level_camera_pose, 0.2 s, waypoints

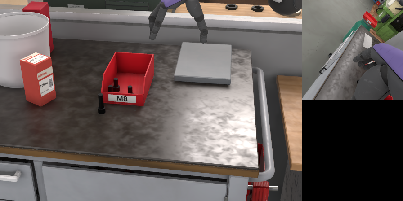R 57 399 958, 0 100 0, -99 0 16, 93, tips 15 -10 122, 21 103 119, 4 105 123, -13 105 119, -28 102 98. Base. Camera 1735, 0 51 86, 100 1 0
R514600489500600500401500516093t500500500i500500500m500500500r500500500l500500500 B500500500

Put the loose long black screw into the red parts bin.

B499500500
